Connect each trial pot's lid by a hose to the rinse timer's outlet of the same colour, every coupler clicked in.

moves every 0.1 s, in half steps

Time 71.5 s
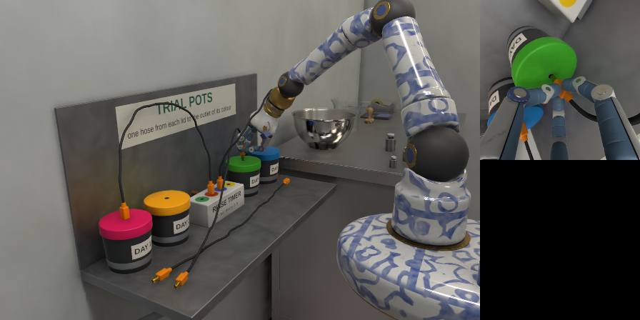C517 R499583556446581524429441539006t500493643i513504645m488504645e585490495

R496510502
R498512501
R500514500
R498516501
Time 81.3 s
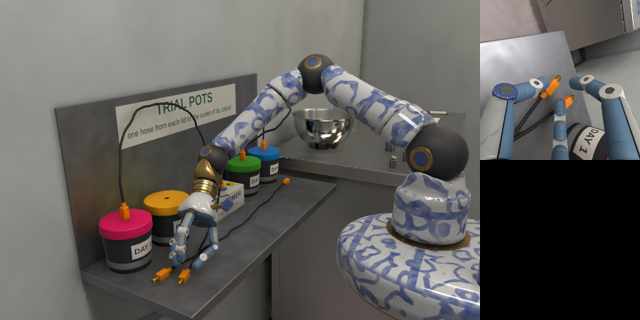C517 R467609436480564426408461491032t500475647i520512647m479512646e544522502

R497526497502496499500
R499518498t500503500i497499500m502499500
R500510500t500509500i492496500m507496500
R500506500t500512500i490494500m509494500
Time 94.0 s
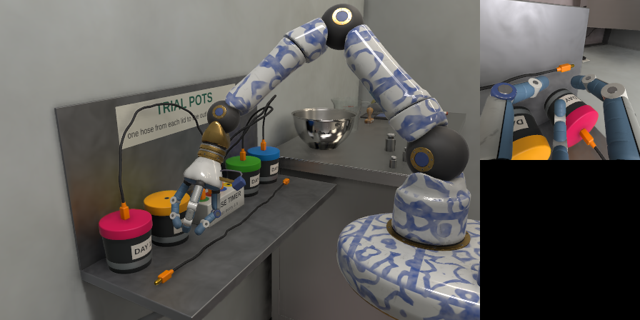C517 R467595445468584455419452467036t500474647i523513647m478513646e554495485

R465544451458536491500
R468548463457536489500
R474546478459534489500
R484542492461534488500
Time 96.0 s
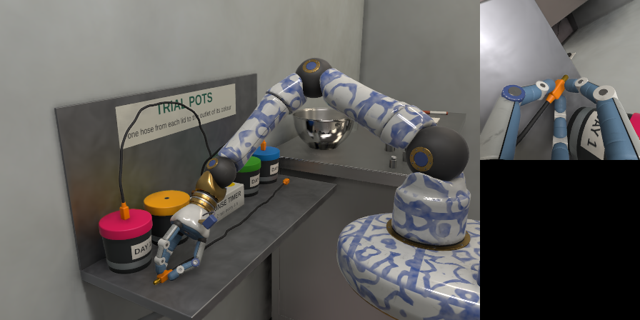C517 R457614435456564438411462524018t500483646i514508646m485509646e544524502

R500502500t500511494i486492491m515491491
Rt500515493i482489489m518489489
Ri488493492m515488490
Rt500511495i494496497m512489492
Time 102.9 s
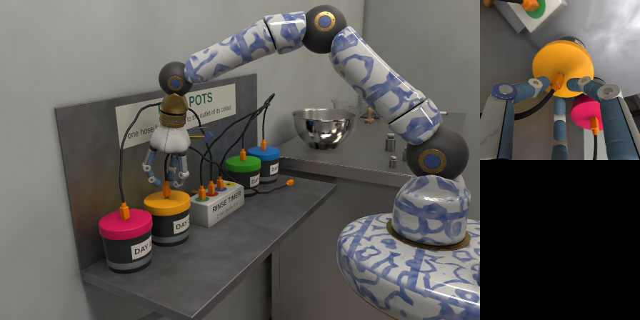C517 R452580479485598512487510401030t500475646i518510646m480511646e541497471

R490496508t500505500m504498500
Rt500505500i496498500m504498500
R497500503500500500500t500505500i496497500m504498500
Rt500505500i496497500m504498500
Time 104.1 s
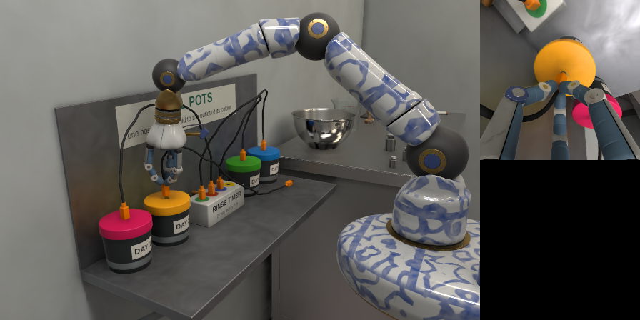C517 R451580480487599509487508401004t500488646i507503647m491505647e539499472

R500500500t500532478i464480462m536479465
hold
Rt500527481i466480466m530479470
Rt500524484i470482472m526481476
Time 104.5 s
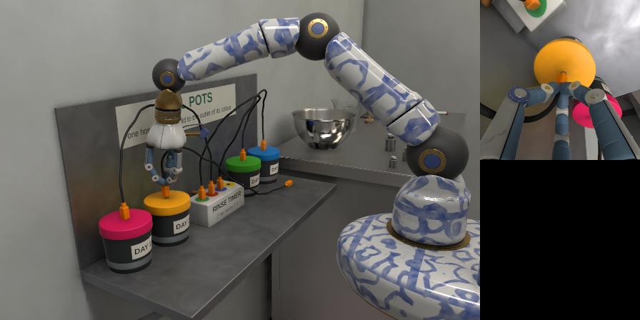C517 R451580480487599509487508401001t500491645i506504647m495507645e539499472

Rt500520488i474484478m522483481
Rt500517491i478487483m518486486
R502506499t500513493i483489487m513488490
R504512498t500509496i488492492m508491494
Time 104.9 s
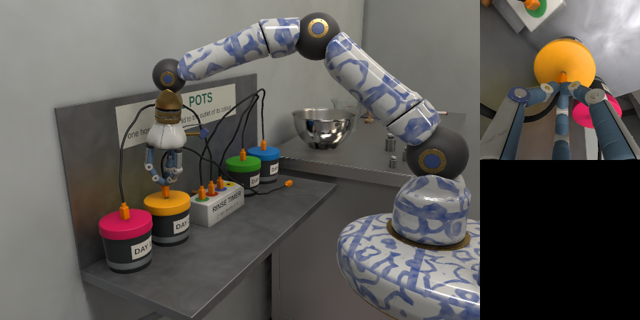C517 R451580480487599509487508401001t500490646i506504647m495507645e539499472

R502520499t500505498i493496496m503494498
R500528500
R500528500t500507497i492495495m505493496
R498524501t500508496i491495495m507492495
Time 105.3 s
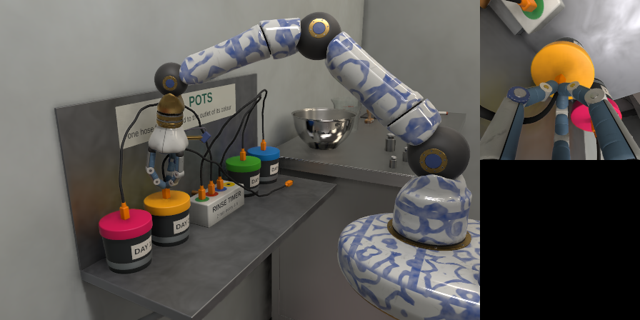C517 R452582479487599509487508401001t500488647i504502645m493507645e539499472

Rt500510495i491496495
R494522502t500511495i491495495m509492495
R494516502t500512494i490495494m510491493
R494508502i489494493m511490493
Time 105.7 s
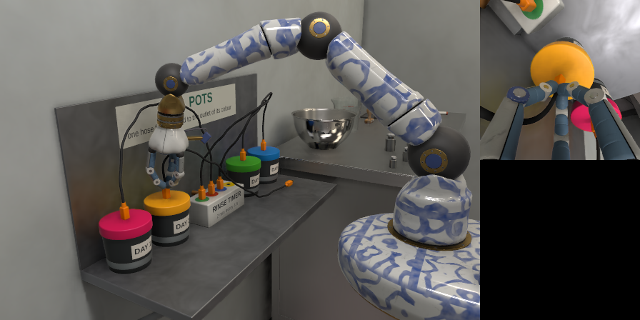C517 R452582479486599509487508401001t500488647i504501644m493507645e539499472

R496500502t500513493i488494492m512490492
R496494502t500514493i487493492m513489492
R496492502t500515492i486492490m514488490
Rt500515492i484491489m514488489
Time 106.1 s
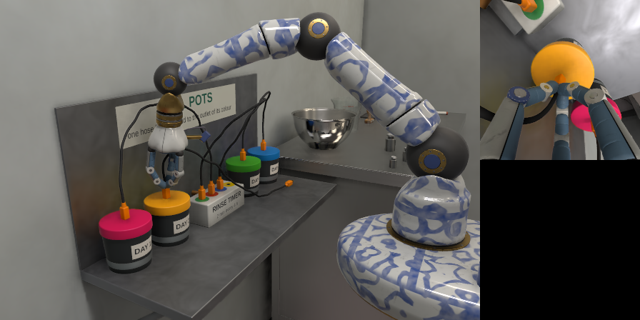C517 R452582480487599509487508401001t500489647i504502645m494508646e539499472

R496494502t500516491i483491488m515487488
Rt500517491i482490487m516486487
hold
R498496501t500515491i484491488m514488488
R499500498t500504496i496498495m503494495
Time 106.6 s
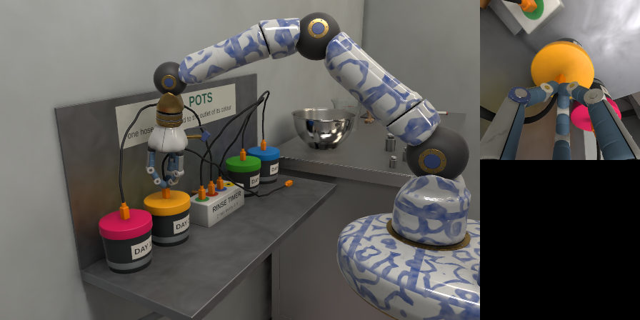C517 R452582479488599509487507401000t500490647i504501645m496508645e539499472

R499502498t500490499i512508500m489503500
R497502499500500500500t500484501i519514503m480508504
R499498498t500483501m482507504
R502494499t500488501m489503502
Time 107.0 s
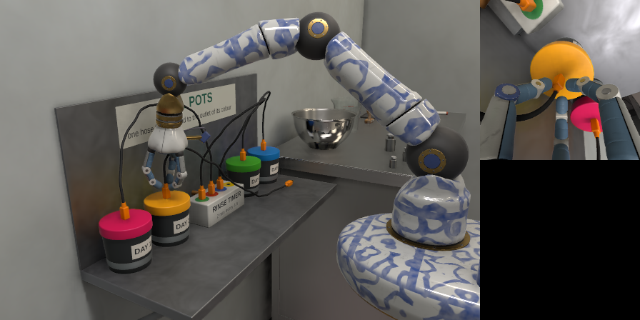C517 R452582479488599509487508401028t500476646i518510646m483513646e539499472

R507492495t500492501
R514490492
R530486490t500498500
R555482486t500500499
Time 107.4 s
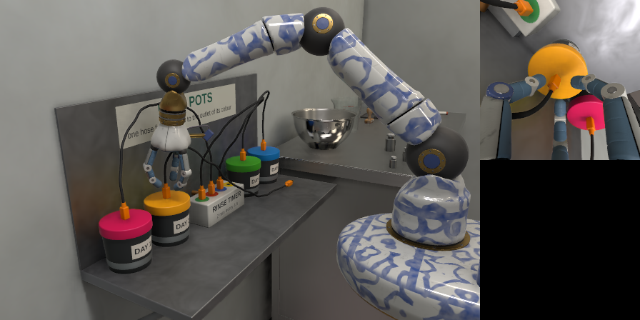C517 R455580478487599509487508401039t500469647i522513647m478513646e542496471

R578482490502502499500t500501500
R597486500503504497500t500503500
R607494513506506493500t500504500
R607502526511506491500
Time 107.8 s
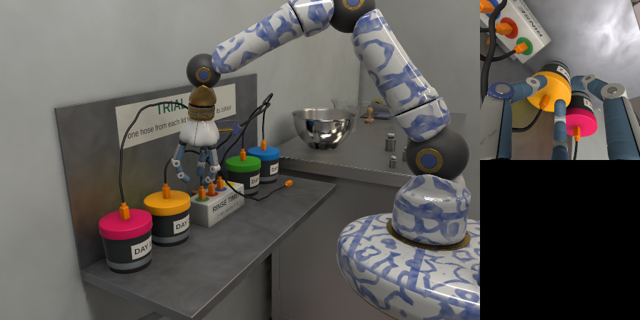C517 R474577478489599512485511402037t500472647i522513647m478513646e556484467

R604506533515508490500t500502500
R602510543516510487500
R598512551514510488500
R594516557514510488500
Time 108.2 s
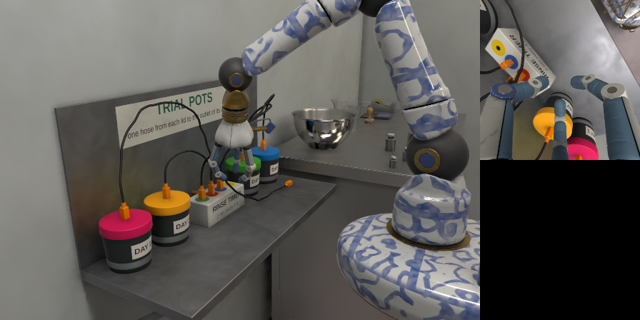C517 R495579487496597523480522405036t500474646i522513647m478513646e567478462

R590516563517510489500
R585518567517510489500
R579520572517508489500
R576522577517508489500
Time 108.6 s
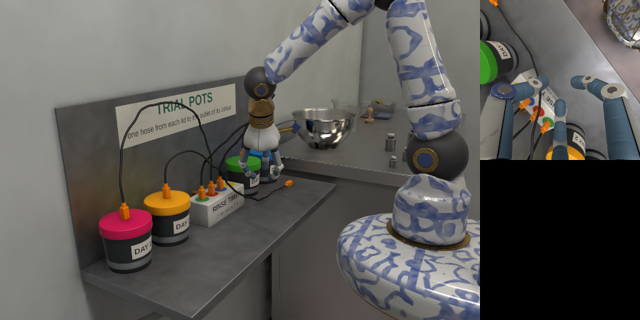C517 R513583501505594534476535409036t500474646i522513647m478513646e573476460

R572522581518510491500
R566522583518510491500e498506527
R559524588518508491500
R555526592518508491500
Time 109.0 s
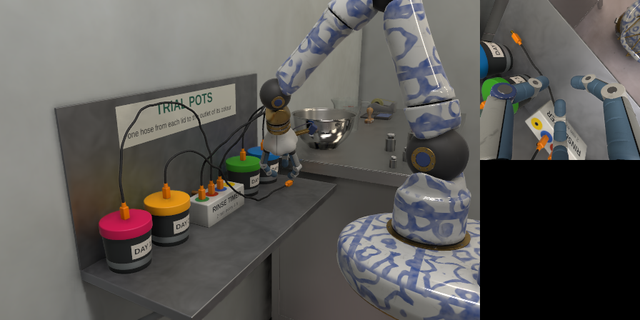C517 R527588519513588545473547416036t500474646i522513647m478513646e573477464

R547528595518508491500
R540530598518508491500
R532534601519508492500
R523536601520508492500
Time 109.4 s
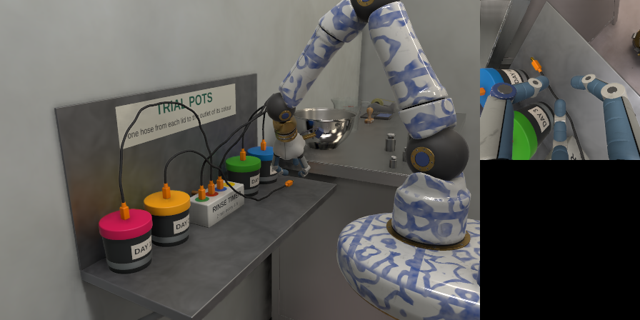C517 R536594539521582554471558423036t500474646i522513647m478513646e567482474

R512540599520508492500
R498542591519508492500
R488542576519508492500
R481540555521506494500
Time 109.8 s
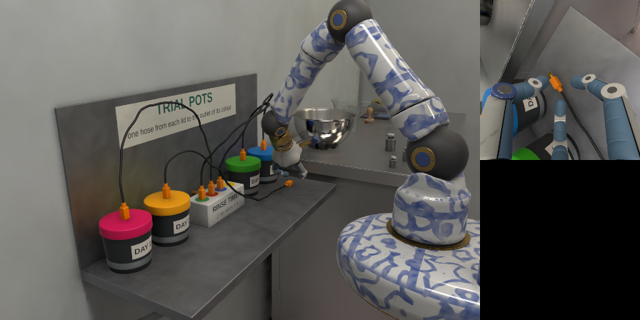C517 R537602558530573561471568433036t500474646i522513647m478513646e557493486

R478534537519506494500
R482526520516504496500
R489516509512504497500
R493506503
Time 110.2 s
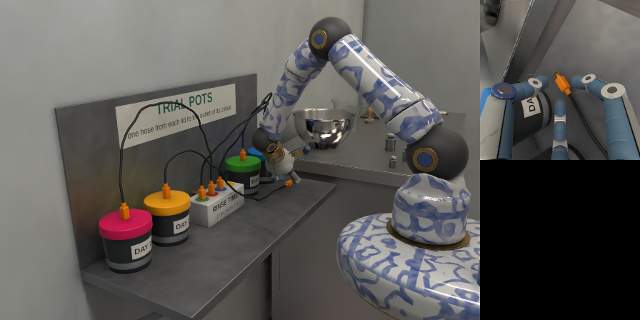C517 R534608563534565568471576442036t500474646i522513647m478513646e549501489

R498500501502500499500
hold
hold
R502502516t500501500i498499500m501499500
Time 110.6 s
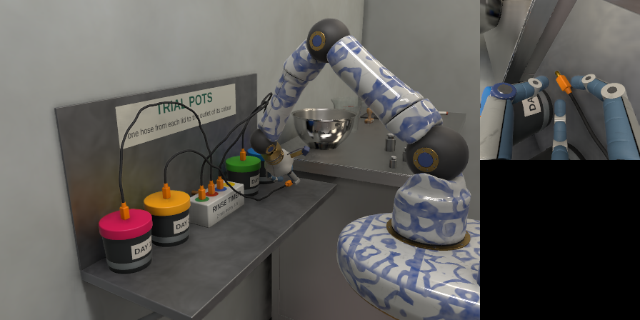C517 R534608563534564568471577443036t500474646i522513647m478513646e548502489

R504506531t500507498i492495497m508495497
R503518529500498500500t500502499i497499499m503498499
R502528516500496500500t500499501i501501501m499500501
R500526506500496500500
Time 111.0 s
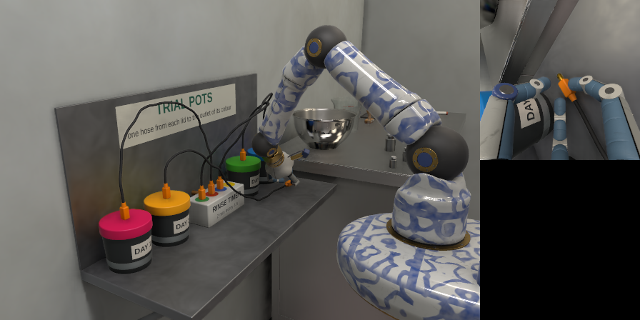C517 R534612569534564569472577442030t500476646i520511646m480511646e548505492

R501516502t500501501i500500501m500500501
R500508500t500508500i493496500m506497500
R500506500t500510500m508496500
R500504500t500505498i494496498m506497498
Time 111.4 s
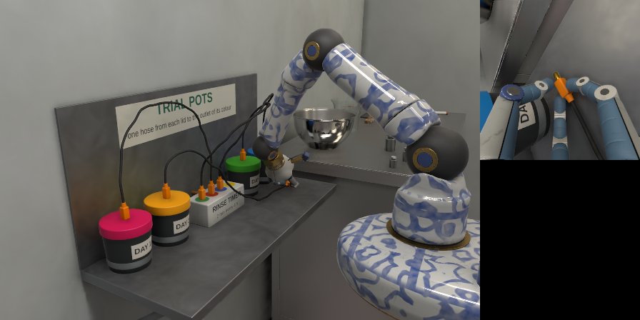C517 R534614569533564569472577442018t500484647i515508647m485509647e547507493

R500504500t500502500i498499500m501499500e505502507
Rt500501500i498500500m501499500
Rt500507498i491496496m509495496
Rt500513494i484491491m517491491
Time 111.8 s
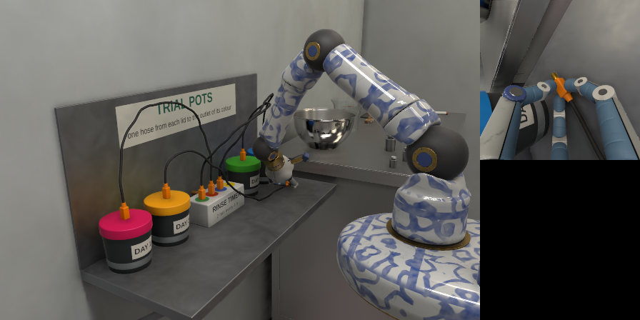C517 R534615569533564569472577442012t500488645i514506646m486506646e547507494

Rt500514492i480489487m520490487
Ri481492488m519492488
Rt500506496i480493488
R502496499t500505497m518493489
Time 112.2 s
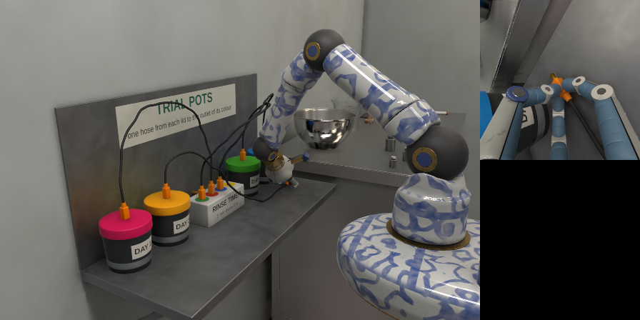C517 R534615569533564569472577442007t500493642i513504645m487504645e547507494

R504488498
R508474493500502504500i480494488
R512458487501506513500t500505498m519493489
R513442478499514524500i479494488
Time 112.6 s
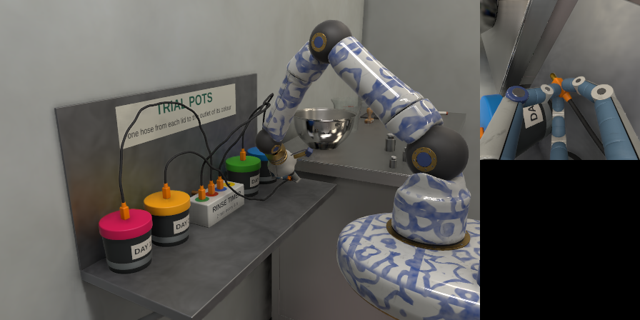C517 R536608567531566568466575443007t500493642i513504645m487504645e550502491

R511432468499522535500
R506430457498524544500
R501434448495526547500i479495488m519494489
R494440442494526548500
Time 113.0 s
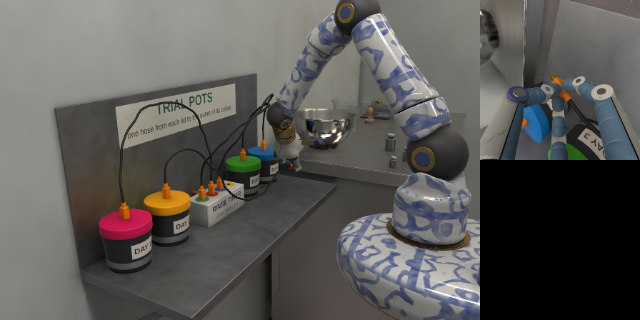C517 R537595557520576562436558450007t500493642i513504645m487504645e562488482

R486446439493524546500
R478454435491524547500
R469460433489524548500i478495488
R462468433487524548500
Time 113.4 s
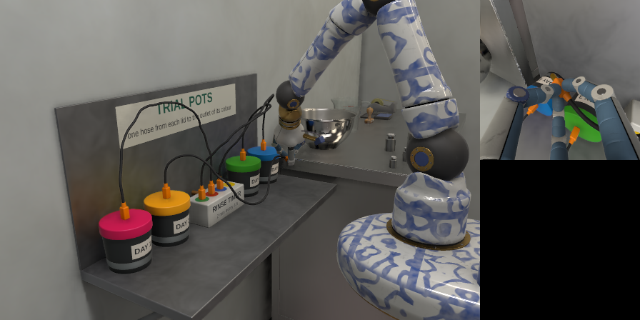C517 R531585544503583556413530461007t500493642i513504645m487504645e573479470

R455476436485524547500t500504498m520494489
R447482439484524545500i478495487
R441488444482522546500
R435494451482522546500
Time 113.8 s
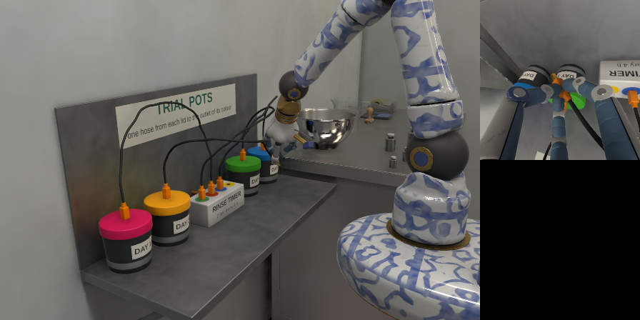C517 R520582531484587547403495475007t500493643i513504645m487505645e578475462

R430502461481524544500i478496487
R424508472479524543500i477496487
R420512485479524543500
R423514497479524543500m521494488
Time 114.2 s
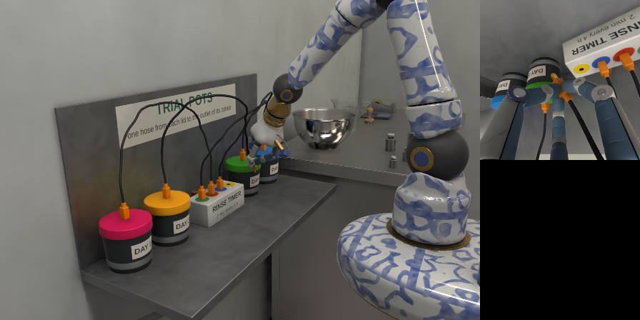C517 R504584526465585539407464495007t500493642i513505645m487505645e576476464

R428516508476526542500
R437516515475526540500
R451514518475528540500
R465510514477526535500t500503499m521495488
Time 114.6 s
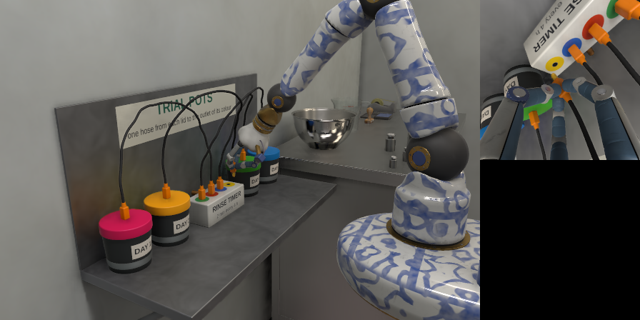C517 R491587528449579533422441521007t500493642i513505645m487505645e572480473

R479506511483520526500
R490504506488514518500
hold
R498500501t500508496i480491489m519491489
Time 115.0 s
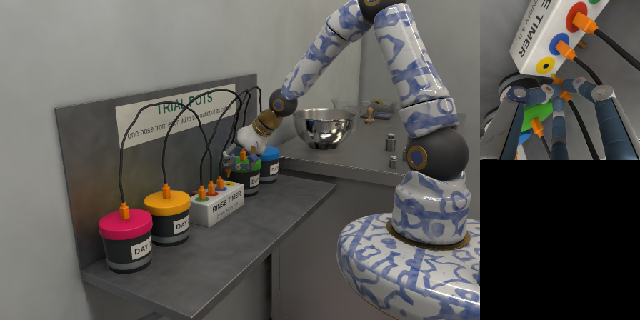C517 R489587529444576532431436532007t500493643i513505645m487505645e574482478

R498500501501498502500
R500500500i480491488
Rm520492489
hold
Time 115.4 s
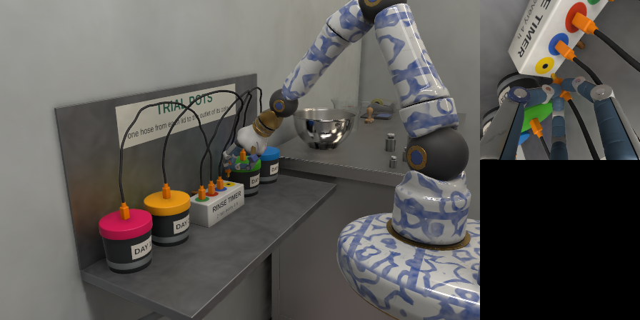C517 R489587529443576532431435531006t500494643i513504646m487504645e574482479

Rt500508495
Rm520492488
hold
R500502500
R500510500500500496500
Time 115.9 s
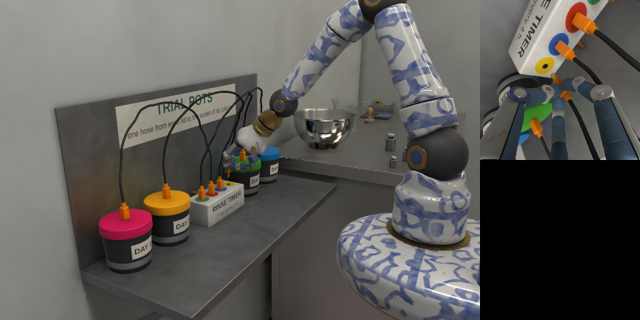C517 R489587529443576532431435531006t500494643i513504646m487504645e574482479

R497518499501500491500
R497520497500500489500
R497518499501500491500
R499514503500502494500
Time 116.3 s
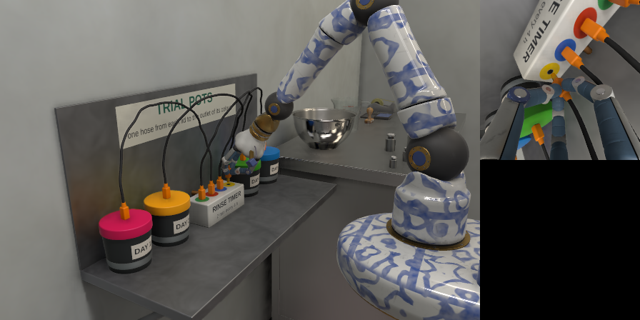C517 R489591529448579532427439531006t500494643i513504646m487504645e569483478

R499512503
R499510503
R499510503
R498512501
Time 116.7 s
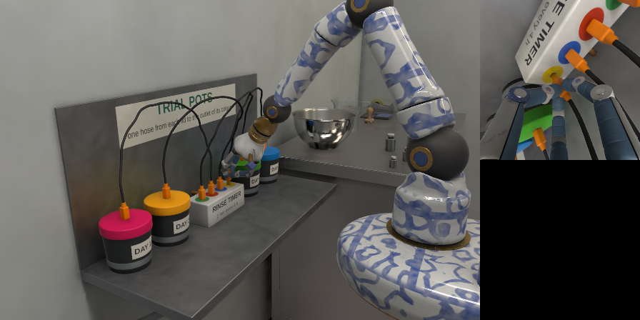C517 R488594530449580532426440532006t500494642i513504646m488504645e567484478

R500516500
R500514500
hold
hold
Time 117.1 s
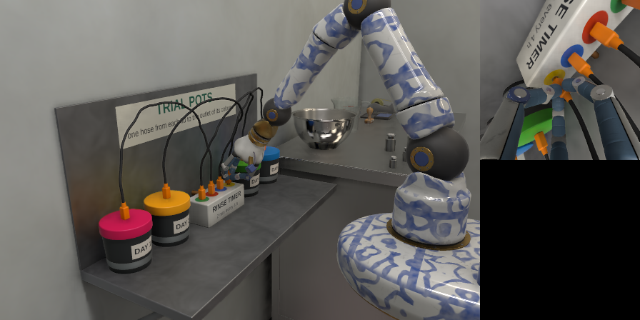C517 R488595529449580532426440532006t500495642i513504646m487504645e566485478

R500502500499500498500t500506497i483493490m516493491
R500500500498500494500t500502499i493497497m507497497
R498498501490500487500t500499500i501500500m499500500
R499496503485502478500t500499500i501501500m499501500
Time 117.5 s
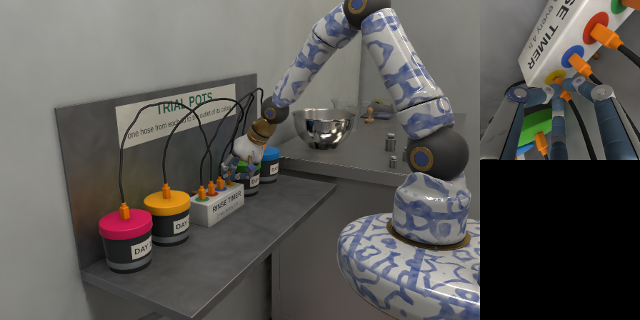C517 R488595529453583530424444534008t500494643i514504646m486504646e566485479

R497490503481502473500t500498500i501501500m499501500e507512527
R496482502481502473500t500498500i501501500m499501500
R495478504481502473500t500494501i504503500m496503500
R493478505481502473500t500488502i507507500m494506500
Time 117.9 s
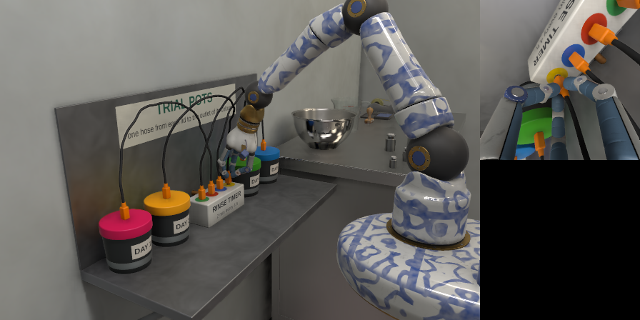C517 R489593529470594519416465541013t500490643i516505646m484506646e566488484

R490482506481502473500t500488503i507508500
R490486506481502475500t500498503i497503501m504501501
R490492506487502484500t500501502i496501501m504500501
R491498506t500503501i496499500m504499500
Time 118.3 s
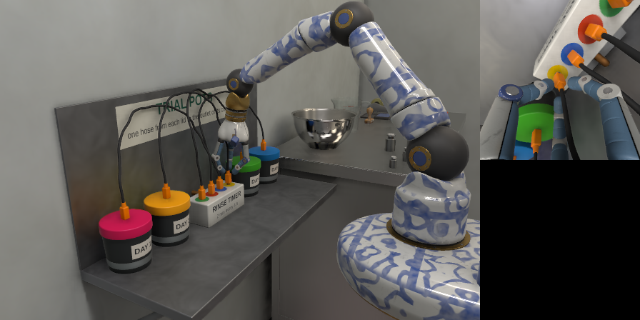C517 R487590530486599507412484545022t500483647i518510647m483510647e561494489

Rt500505500i495498500m505497500
Rt500505500i495498500m505497500
Rt500505500i495498500m505497500
R500502500t500505500i495497500m505497500
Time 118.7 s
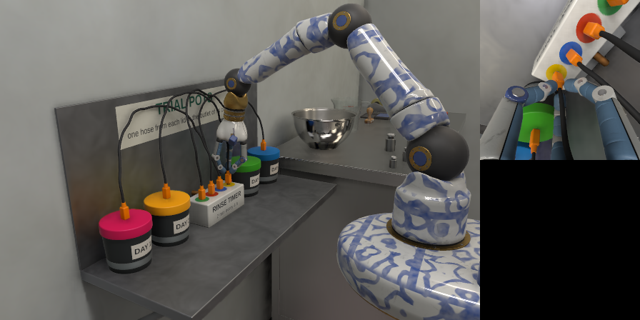C517 R487590530486599507412485545011t500488647i513507647m488507647e560494489

Rt500505500i495497500m505497500
Rt500499500i495497500m505497500
Rt500506497i492496496m508495496
R500502500t500519489i477487483m523487483
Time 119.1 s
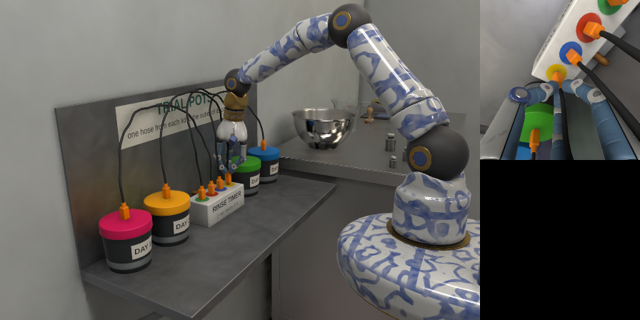C517 R487590530486599507412485545005t500490647i510505648m491505648e560494489

Rt500529481i466481469m534481468
R500502500t500532477i463479463m537479462
hold
Rt500529479i466482468m535479465
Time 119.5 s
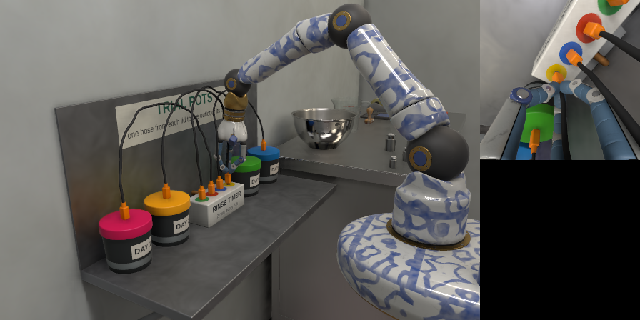C517 R487590530486599507412485545001t500492646i508503646m492505647e560494489

Rt500525483i470484474m532481472
Rt500522486i474487479m528483477
Rt500518489i478489484m523486482
Rt500514492i482492489m519489487
R500504500t500510495i487495493m514492491
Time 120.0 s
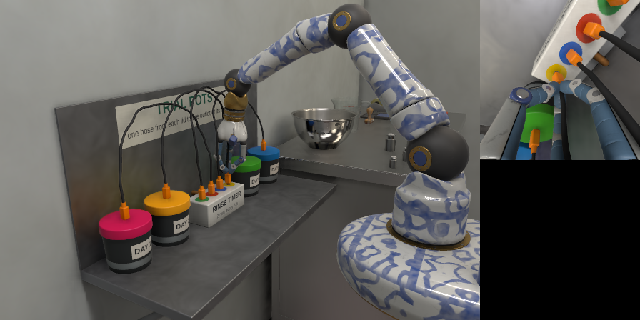C517 R487590530486599507412485545002t500492646i509503646m492505647e560494489

R501506497t500506497i493498496m508495495
R501514497
R499522498
R500528500t500507497i490496495m510493494
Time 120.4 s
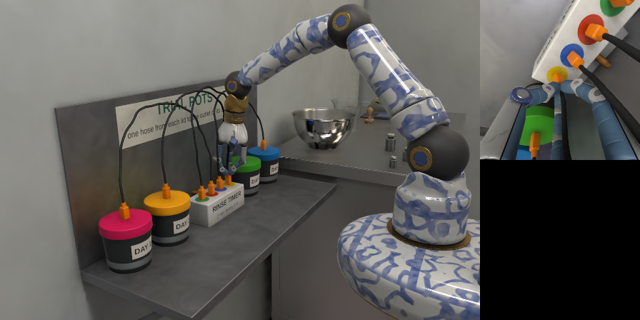C517 R487592530486599507412485545003t500492646i510504646m491506647e560494489

R500526500t500508497i489495495m512492494
R498524501t500508496i487495494m513492493
R498526501t500509496i486494493m514491492
R496524502t500509495i485493492m515490491
R496516500499500498500t500510495i484493492m516489491
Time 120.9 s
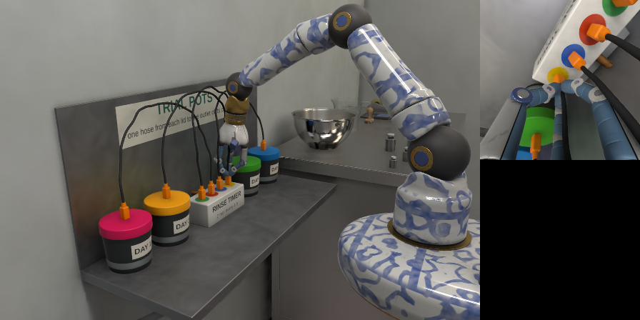C517 R487592530486599507412484545003t500493645i510504646m491506647e560495490

R496508500t500511495i483492491m517489490
R496498502t500512494i482491490m518488489
R498494501i481491489m519488487
Rt500514492i480491487m520488486
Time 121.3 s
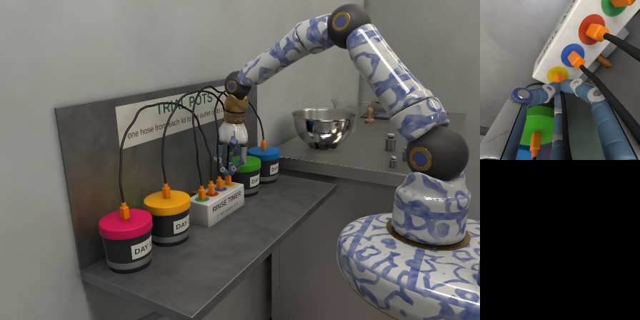C517 R487591530487599507412485545003t500493646i510503646m491506647e560494489

R497496499i479490486m521487485
Rt500515491i478490486m522487484
Rt500516490i477489485m523486483
Rt500515491i479490486m521487484
R500500500t500504495i490496492m510493491
R502500499t500489500i505505499m494503498
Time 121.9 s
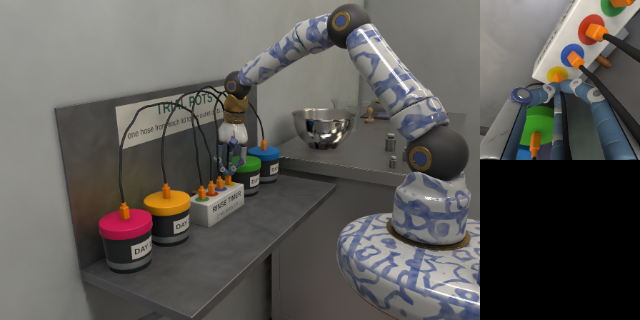C517 R487591530487599507412485545003t500492646i510503646m491505647e560494489

Rt500482501i512510501m487508500
R502496499t500481502i514511502m486509501
R502496499t500490501i511508501m490506501
R506494498501500502500i507505500m496502500
